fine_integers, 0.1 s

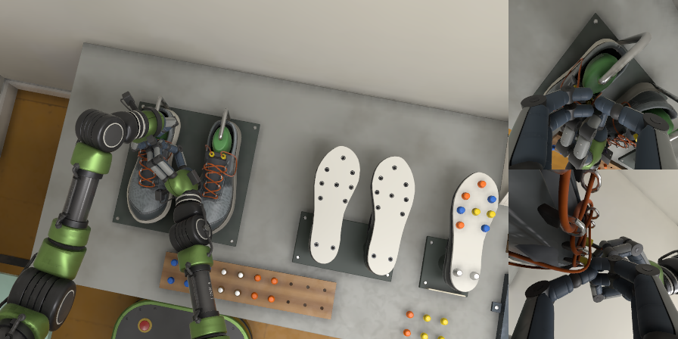R 681 83 139, 73 65 19, -49 31 82, 0, tips 0 -4 129, 12 5 131, -12 4 131. L 692 90 137, 0 -1 -100, 61 -79 0, 1, tips 0 11 129, 12 -9 131, -12 -6 128. Base. Camera 489 -206 1452, 13 4 -99, 19 -98 -1
68125,8252,13937,1919,15263,14012,0,0,-402,12891,1152,494,13142,-1152,359,13051,69162,9022,13696,29687,10144,-47,141,0,1084,12932,1152,-921,13086,-1151,-612,12773,0,0,0

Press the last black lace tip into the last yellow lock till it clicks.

68253,8286,14118,1935,15253,14038,0,0,-146,12746,1151,338,12966,-1151,118,12929,68930,9074,13093,29744,10156,-41,711,0,1104,12971,1152,-914,13112,-1152,-1813,13771,-3,2,2
